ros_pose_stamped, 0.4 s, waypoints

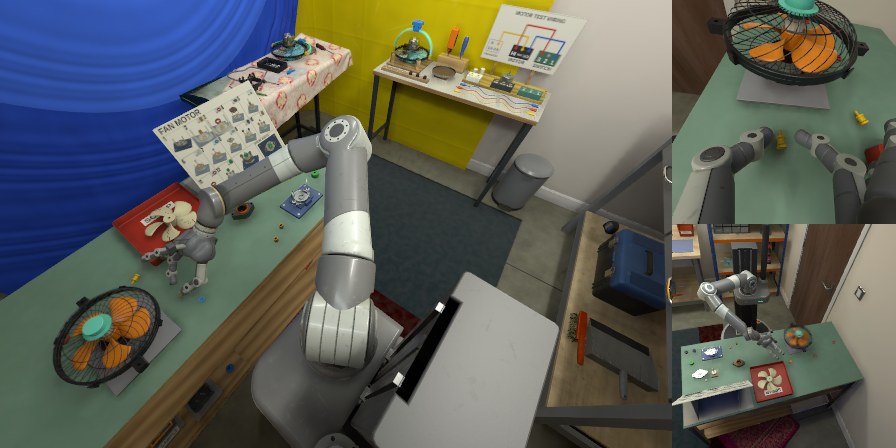R 543 149 52, -1 77 -64, 99 9 9, 28, tips 0 -26 176, 30 125 157, 0 25 178, -30 125 157. Base. Camera -14 100 778, 37 -46 -81, -78 -63 0
pose: {position: {x: 0.5430, y: 0.1490, z: 0.0517}, orientation: {x: -0.598, y: -0.681, z: -0.315, w: 0.283}}
gripper: {position: 0.0275}
thumb: {thumb_x: 0.0000, thumb_y: -0.0262, thumb_z: 0.1759}
index: {index_x: 0.0303, index_y: 0.1247, index_z: 0.1567}
middle: {middle_x: 0.0000, middle_y: 0.0246, middle_z: 0.1782}
ring: {ring_x: -0.0303, ring_y: 0.1247, ring_z: 0.1569}
base: {forward: 0.0000, left: 0.0000, turn_left: 0.000}

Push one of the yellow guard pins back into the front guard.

pose: {position: {x: 0.5451, y: 0.1517, z: 0.0342}, orientation: {x: -0.539, y: -0.728, z: -0.291, w: 0.308}}
gripper: {position: 0.0282}
thumb: {thumb_x: 0.0000, thumb_y: -0.0263, thumb_z: 0.1759}
index: {index_x: 0.0303, index_y: 0.1248, index_z: 0.1566}
middle: {middle_x: 0.0000, middle_y: 0.0250, middle_z: 0.1785}
ring: {ring_x: -0.0303, ring_y: 0.1249, ring_z: 0.1572}
base: {forward: 0.0000, left: 0.0000, turn_left: 0.001}
